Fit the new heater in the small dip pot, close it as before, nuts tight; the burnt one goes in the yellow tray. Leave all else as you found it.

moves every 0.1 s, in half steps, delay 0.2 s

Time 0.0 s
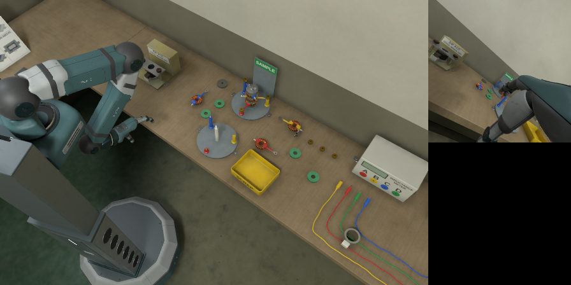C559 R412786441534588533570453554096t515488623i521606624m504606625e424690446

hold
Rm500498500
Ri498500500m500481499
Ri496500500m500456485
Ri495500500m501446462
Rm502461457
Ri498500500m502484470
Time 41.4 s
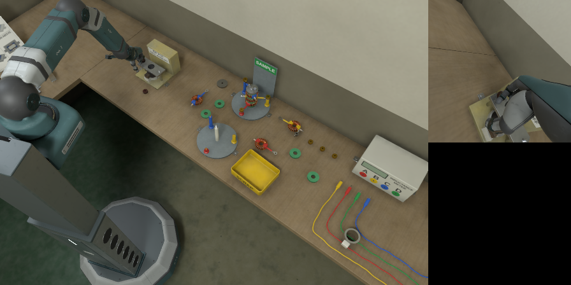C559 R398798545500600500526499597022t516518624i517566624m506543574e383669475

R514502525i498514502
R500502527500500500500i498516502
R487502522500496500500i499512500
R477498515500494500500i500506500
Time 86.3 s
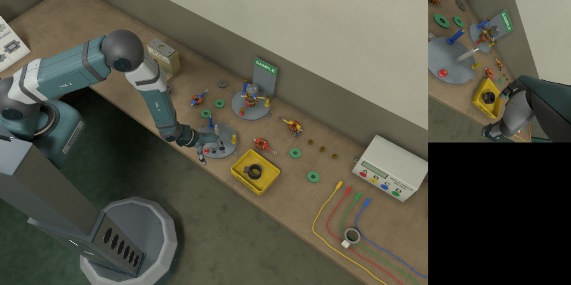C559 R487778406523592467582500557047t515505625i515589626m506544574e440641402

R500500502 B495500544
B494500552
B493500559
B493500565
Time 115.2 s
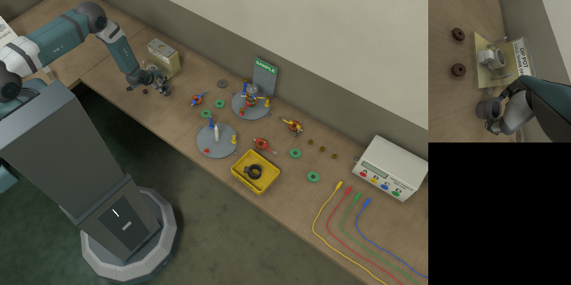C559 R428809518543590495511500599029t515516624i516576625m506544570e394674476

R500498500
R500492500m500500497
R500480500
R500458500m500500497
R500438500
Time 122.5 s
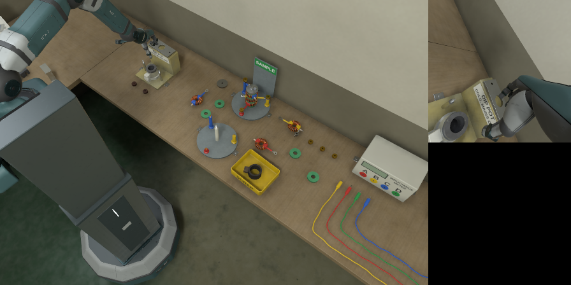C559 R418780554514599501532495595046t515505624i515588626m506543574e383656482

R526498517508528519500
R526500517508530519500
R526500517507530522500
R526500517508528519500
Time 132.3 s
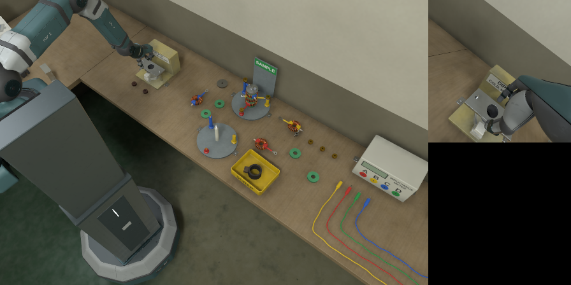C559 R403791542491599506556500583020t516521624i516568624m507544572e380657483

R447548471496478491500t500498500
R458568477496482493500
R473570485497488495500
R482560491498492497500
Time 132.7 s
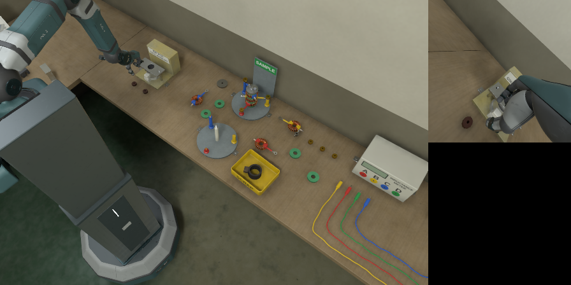C559 R391800534499600501540500592026t515518624i515575625m507543574e376663486

R489534495
R496512498
hold
hold
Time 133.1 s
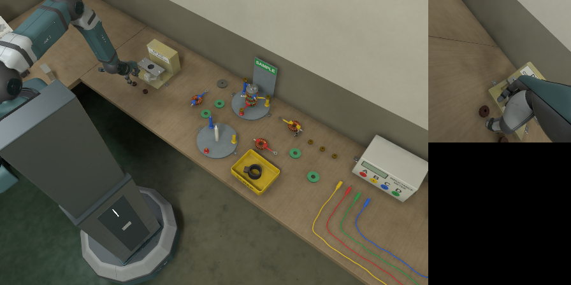C559 R389809533500600500536500593027t515518624i515575625m507543574e375670487

hold
R494510502500498500500
R488522503
R488530503500498500500
R492532503
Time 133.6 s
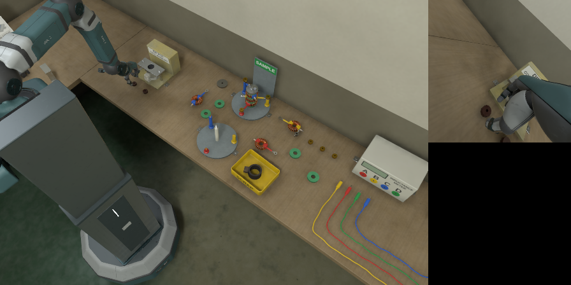C559 R387812533500600500535500594027t515518624i515575625m507543574e374672487

R496528501
R497520499
R499510498
hold
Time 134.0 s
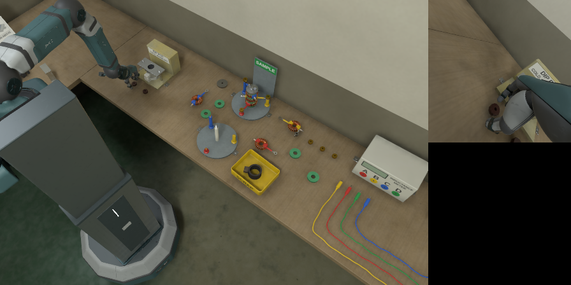C559 R387817533500600500535500594027t515518624i515575625m507543574e373678487

R500500500
Rt500505500i500495500
hold
Rt500505500i500495500
Rt500504500i500495500
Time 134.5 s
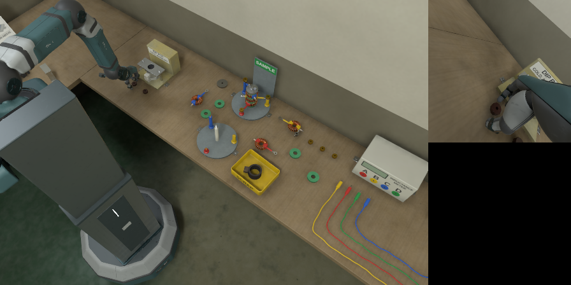C559 R387817534500600500535500594024t515520624i515573625m507543574e373678487

Rt500504500i500495500
Ri500494500
Rt499504500i500494500
Rt500504500i501494500
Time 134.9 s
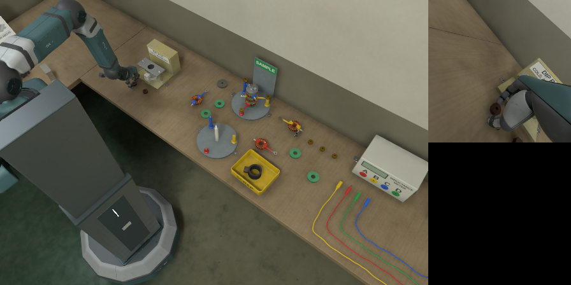C559 R387817534500600500535500594015t515526624i515567626m507543574e373678487

Rt500504500i501493500
Rt501502499i501495498
Rt501507498i501491497m500500497
Rt501513496i502487495
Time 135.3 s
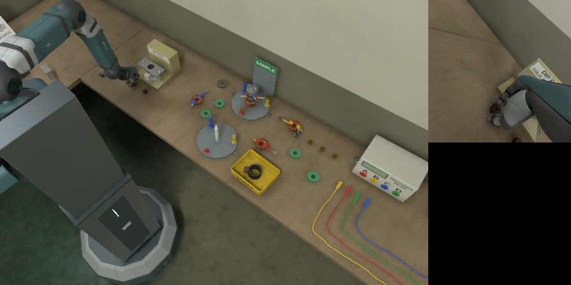C559 R387817534500600500535500594012t515527625i515564626m507543574e373678487

Rm500500497
Rt501513497m500500497
Rm500500497
Rm500500497
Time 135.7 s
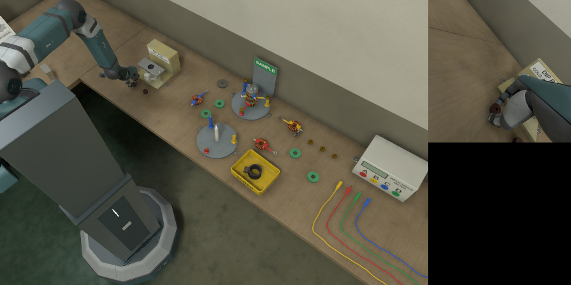C559 R387817533500600500535500594011t516528624i515563625m507544571e373678487

hold
R500498500m500500497
R500484500
R500468500m500500497
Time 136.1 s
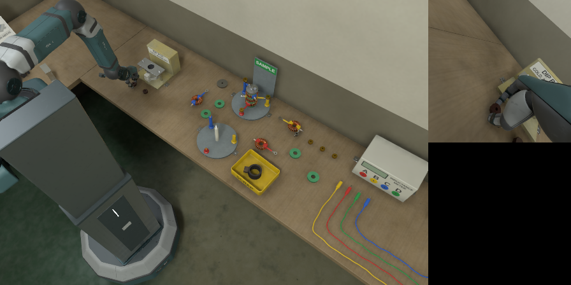C559 R387817533500600500535500594011t516528624i515562625m507544567e373678487

R500446500
R500432500m500501498
R499424503
R501428504
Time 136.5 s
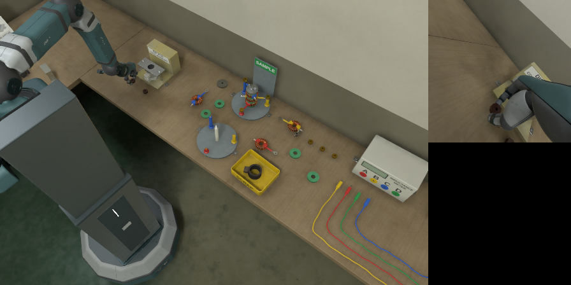C559 R387805534500600500535500594011t516528624i515563625m507544564e373668487

R507436514
R516448528
R528464549500502500500
R539480565
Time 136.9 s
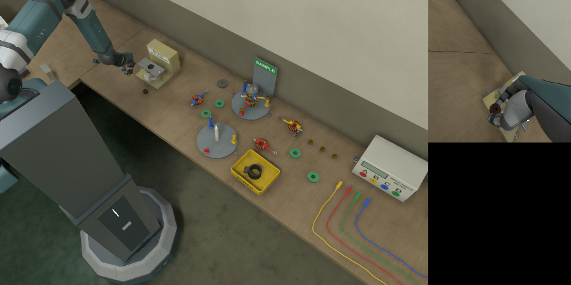C559 R388793536500600500535500594011t516528624i515563625m507545563e373656486

R545494578498502501500
R546500580500502500500
R535514556500502500500
R519524528
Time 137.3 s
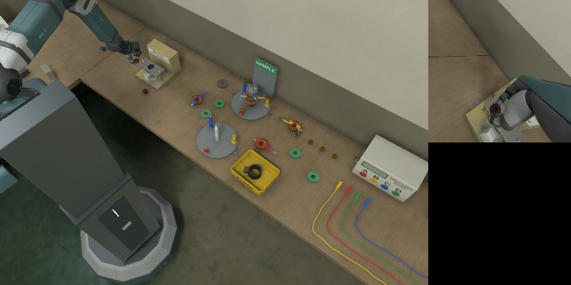C559 R397791552500600499537501593011t516528624i515563625m507545563e375660486

R507520510
hold
hold
hold
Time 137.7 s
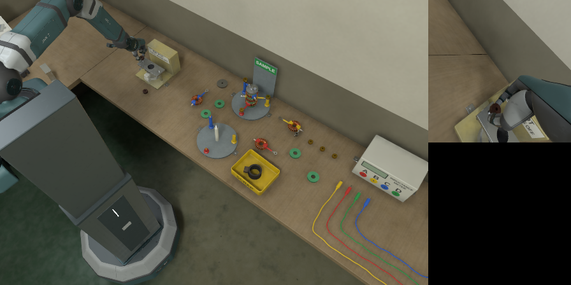C559 R399794556500600499537501593011t516528624i515563625m507545563e375666486

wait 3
R500506500
R501512502
R501516502
R501514502
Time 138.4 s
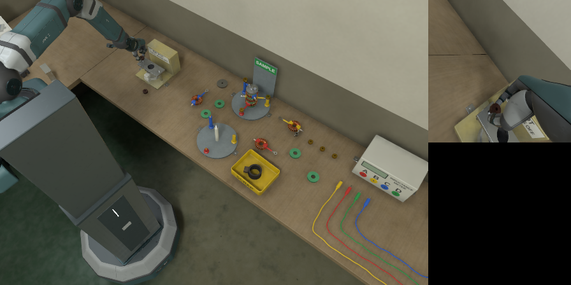C559 R399795555500600499537501593011t516528624i515563625m507545563e376667486

hold
hold
R500500500
hold
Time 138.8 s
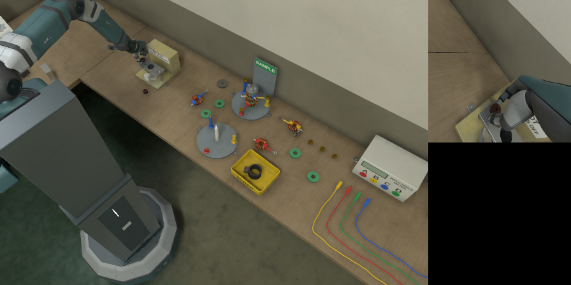C559 R400798556500600499537500593012t515528624i515563625m507545563e376669487

Rt501510498i501491498m500500499
Rt500503499i500497499m500500499
Rt500499500i500501500m500500501
Rt500497500i500503500m500500501
Rt500495500i500505500
Rt500490500i500511500m500500502
Rt500493500m500499507
Rm499498508
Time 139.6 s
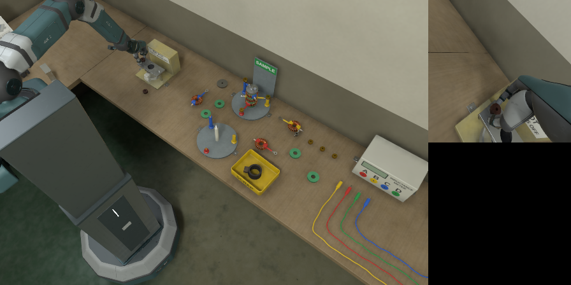C559 R400798556500600499537500593021t515521624i515570625m507545564e376669487

Rm499499507
hold
Rm500501502
hold
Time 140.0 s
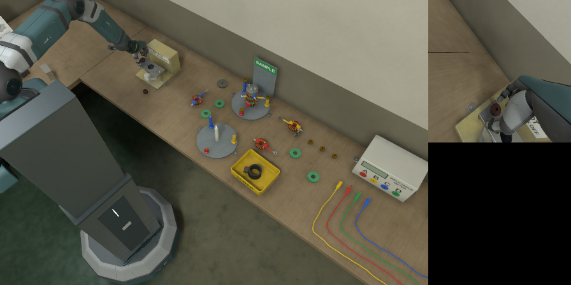C559 R400798556500600499537500593027t515518624i515576625m506543573e376669487

hold
R499498488500502500500
R500498476
R503500457500504500500
R501502448500504500500
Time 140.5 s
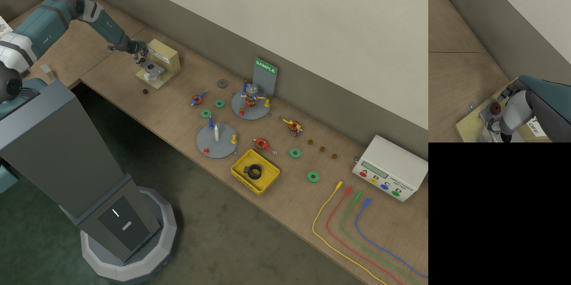C559 R400798552500600500538500593028t515517624i515576625m506544574e376667486

R494502456
R485502471500500500500i501493500
R476500490500496500500i502492500
R469500504500494500500i502493500
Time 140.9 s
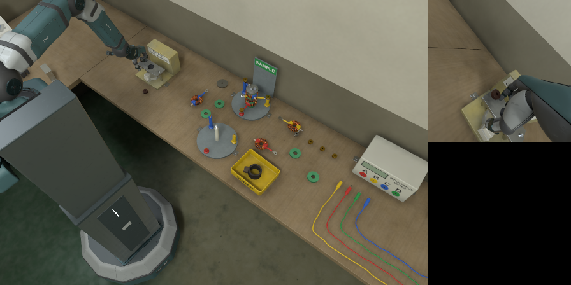C559 R399798545500600500540500592030t515517624i514580625m506544574e377664485

R465502516500492500500i503495500
R467502527500492500500
R478502532i501505500
R494502531498496501500i500507501
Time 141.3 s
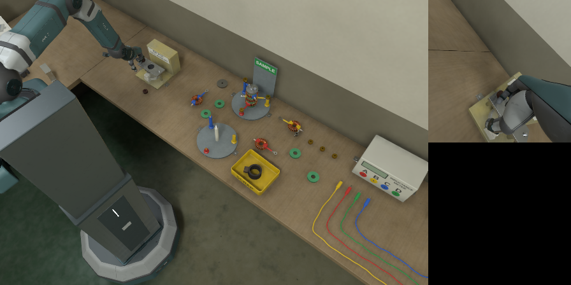C559 R394798547500600500536500593024t515517624i516568625m506544574e374664487

R507500524i499506501
R516498516500500500500i499504500
R521500505500504500500i499503500
R527500497500506500500i499503500
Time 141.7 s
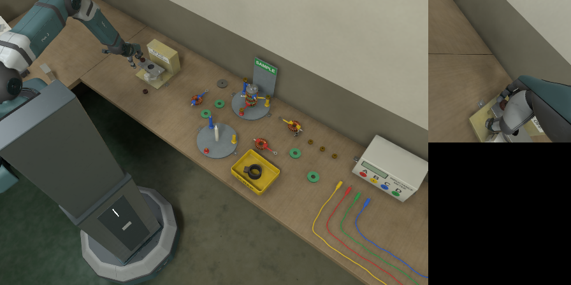C559 R394798552500600500535500594027t515518624i516575625m506544574e374666487

R529500486500506500500i498501500
R528500477500506500500
R518502469500506500500i498495500
R508502468i499493500
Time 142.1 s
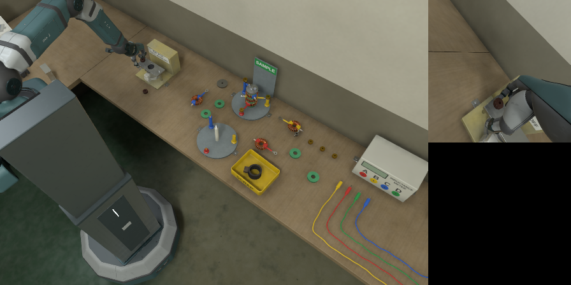C559 R399798550500600500538500592031t515517624i515582626m506544574e376666486

R494500473i500491499
R484500480500498500500i502491499
R476500492500496500500i502493499
R469500504500494500500i502494500
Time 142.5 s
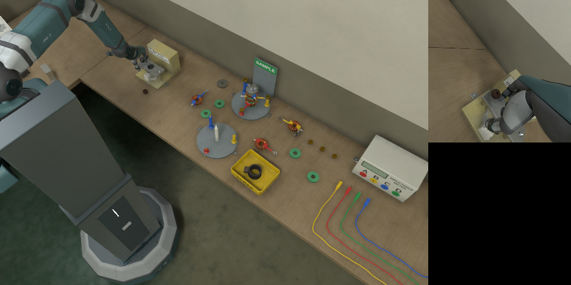C559 R399798545500600500540500592028t515517624i513577625m506544574e377664486

R467502515500494500500
R471502525500494500500i501502501
R483502528498494501500i501505501
R496502529i500507501
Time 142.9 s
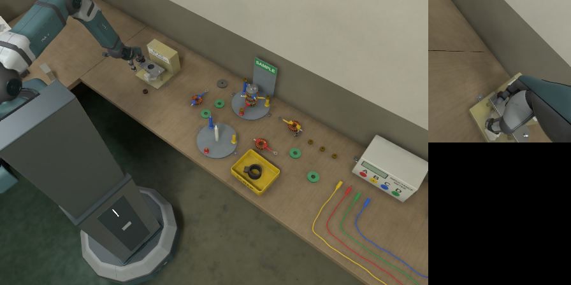C559 R393798547500600500536500593023t515517624i516568624m506544574e374664487

R506500523i500508501
R514500514500502500500i499507501
R522500507
R527500497500504500500i499503500
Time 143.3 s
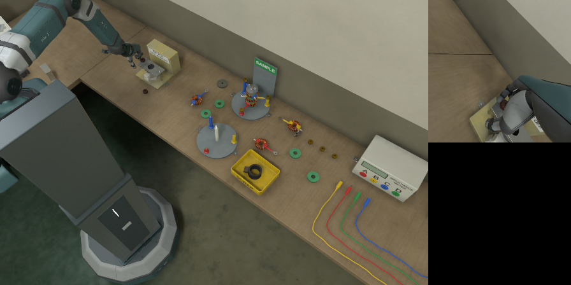C559 R394798552500600500535500594027t515518624i516575626m506544574e374666487

R529500485500506500500i498502500
R528500477500506500500i498499499
R517500472500506500500i499495499
R506500469i500493499
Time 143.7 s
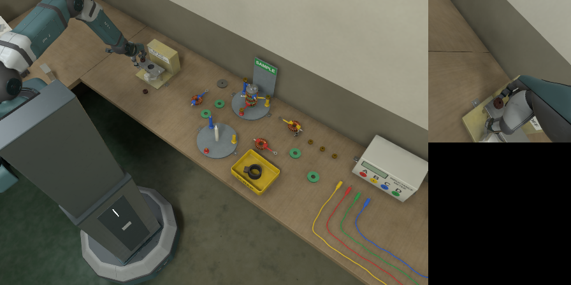C559 R399798550500600500538500592031t515517624i515583626m506544574e376666486

R494500473i500492500
R485502478500498500500i501491500
R474500491500496500500i502491500
R468500502500494500500i502491500
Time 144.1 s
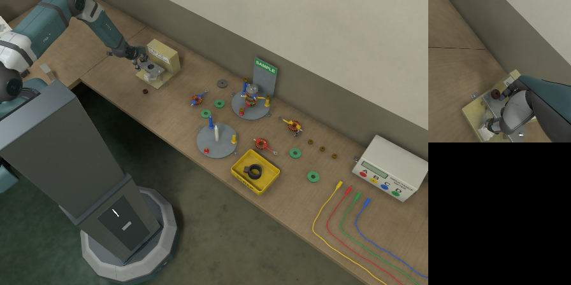C559 R399798545500600500540500592030t515517624i513579625m506544574e377664485

R467500515500492500500i502495500
R471502525
R480502528500494500500i501505501
R493502529i500507501
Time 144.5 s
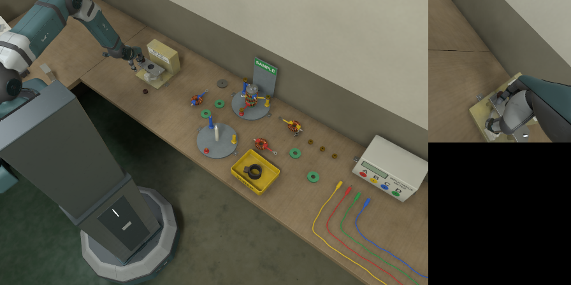C559 R393798548500600500536500593023t515517624i516567625m506544574e374664487

R506500523i500508501
R516500516500502500500i500507500
R521500505500504500500i499505500
R527500497500506500500i498505500
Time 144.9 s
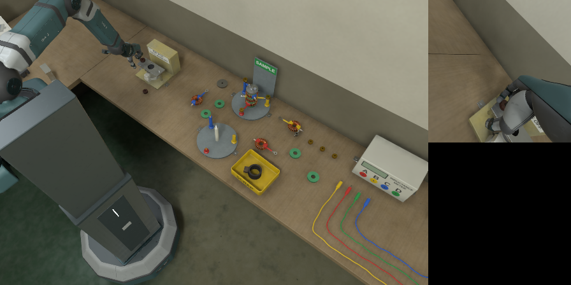C559 R394798552500600500535500594027t515518624i517574625m506544574e374666487

R529500486500506500500
R528500477500506500500
R519500471i499496500
R509500470500504500500i499493500
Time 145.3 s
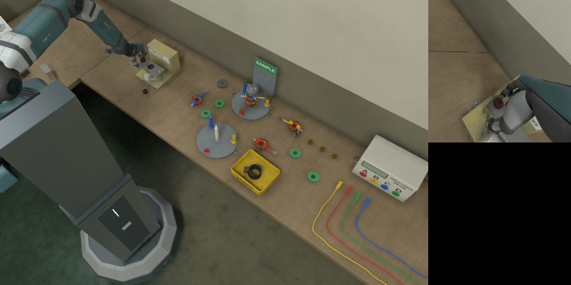C559 R399798550500600500538500592031t515517624i515583626m506544574e376666486

R503500479i500491499
Ri501491499
Ri501493499
R497500499i501495500
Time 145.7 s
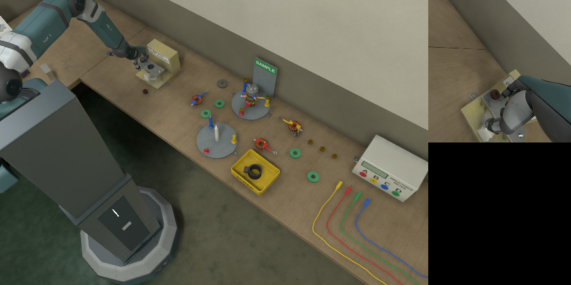C559 R400798546500600500540500592028t515517624i514577625m506544574e378665485

R496500498
R488500493500498500500
R482500491i501497500
R475500495500496500500i501499500
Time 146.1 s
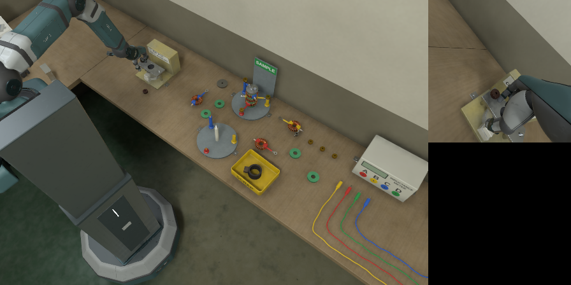C559 R400798546500600500540500592027t515517624i514574625m506544574e378665485

R473500503500494500500
R472500516500494500500i502502501
R473502525498494501500i501504501
R481502529498494501500i501507501
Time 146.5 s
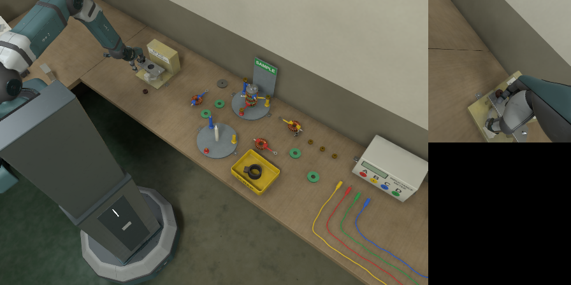C559 R395798545500600500537500593024t515517624i516568624m506544574e375664486

R493502529i500509501
R507500524i499509501
R516500516500502500500i499507501
R521500505i499503500
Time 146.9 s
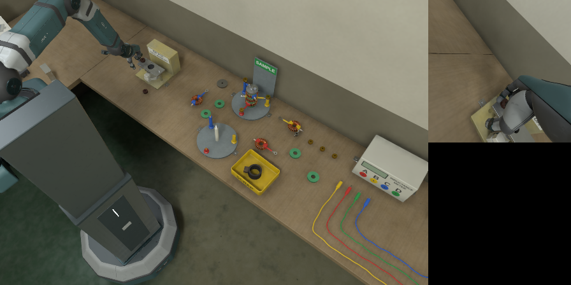C559 R393798551500600499535501594028t515518624i516576626m506544574e373666487

R526500495500504500500
R527500487500506500500i499498499
R526500478500506500500
R517500472500504500500i498493499
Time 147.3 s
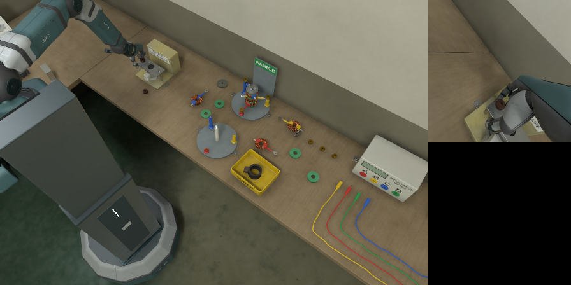C559 R398798551500600500537500593031t515517624i516582626m506544574e376667486

R507500471500504500500i499491500
R501500480i500490500
Ri501490500
hold
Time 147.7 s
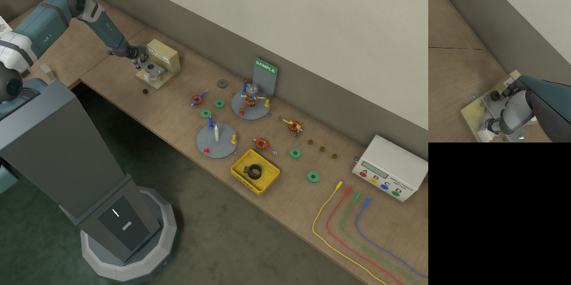C559 R400798546500600500540500592028t515517624i514576625m506544574e378665485

Ri501496499
R502500503t500504500i501494500
R517500525i501496500
R534500547500502500500t500504500i501498500
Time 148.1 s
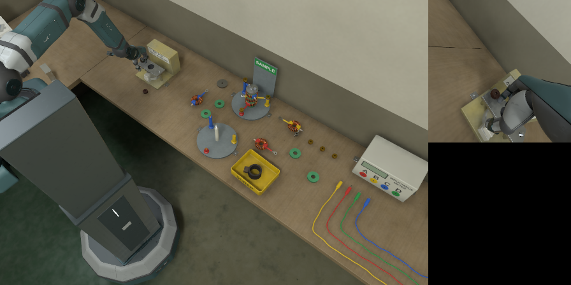C559 R400798547500600500540500592025t515518624i515572625m506544574e378665485

R527500551t500501500i500498500
R507500543500498500500t500505499i500494499m500500499
R482498531502494499500t500502500i500501500m500500501
R467498522502492499500m500500501
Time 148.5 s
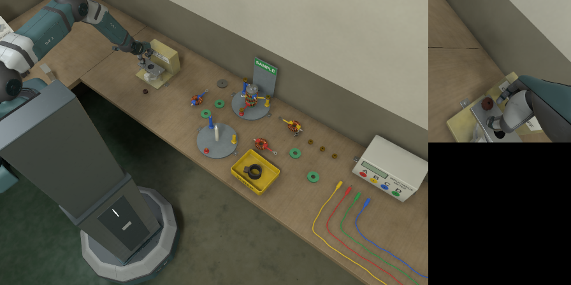C559 R405798556500600499540501592019t515522624i515568625m506544574e378671486

R460498520500492500500
R458500516500494500500t506504500
R462500504503494501500t508508500
R468500485t505509499
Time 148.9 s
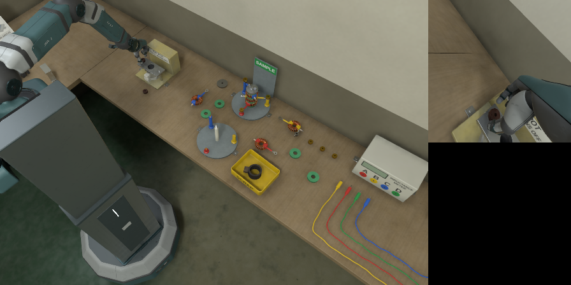C559 R398798559500600499535501594025t513518625i516570625m506544574e374671487

R482498469t501502500
R498498465500502500500t499499500
R516500470498504501500t498498500
R530502477498508501500
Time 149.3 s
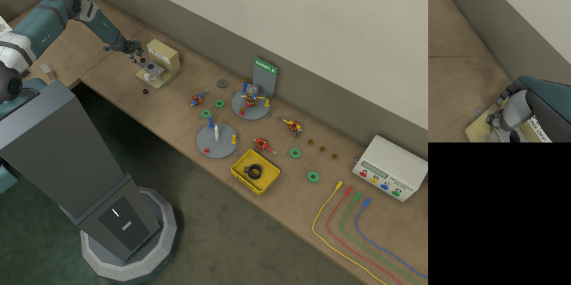C559 R394798555500600500534499594018t517524624i515570625m506544574e373668487

R541500482500508500500
R548500482500508500500i499496500
R543500493498506501500i499492499
R532500512500504500500i500493499
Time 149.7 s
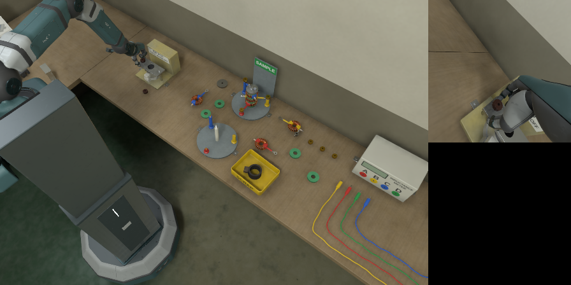C559 R401798551500600500539500592021t515523624i515575626m506544574e377667486

R517500529i500499500
R502502535500498500500
R484500530500496500500
R470498523500494500500
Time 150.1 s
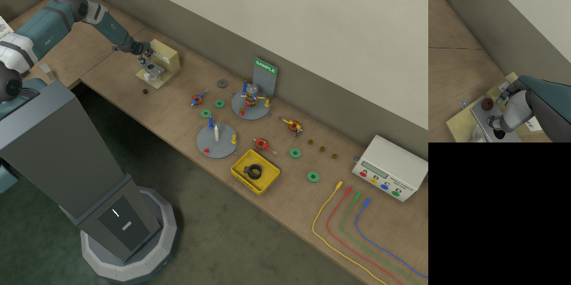C559 R405798556500600500540500592019t515523624i515570625m506544574e378671486

R460498520500492500500
R453500517500492500500t506504500
R457500505502494499500t508508500
R468498485502496499500t506508500
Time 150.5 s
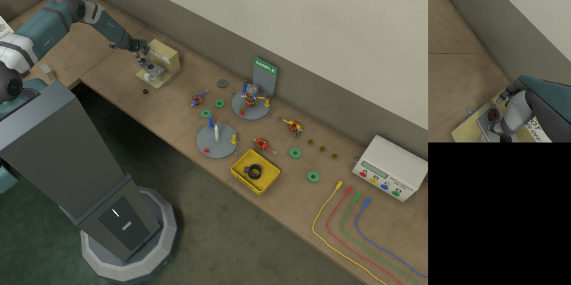C559 R397798559500600499535501594024t513518625i515570626m506544574e374671487

R484498470500500500500t501502500
R500498464t499500500
R518500469500506500500t498499500
R532502476500508500500
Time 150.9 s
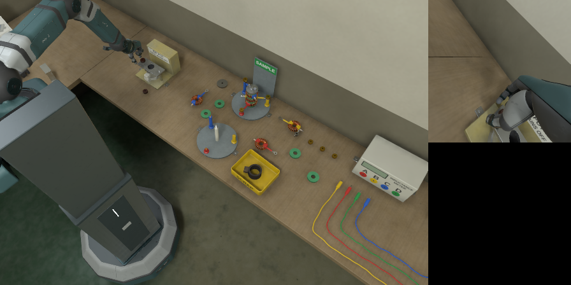C559 R394798555500600500534500594018t517524624i515570626m506544574e373668487

R541500482500508500500
R544502480498508501500
R530502484498506501500i499492499
R512500492i500493499
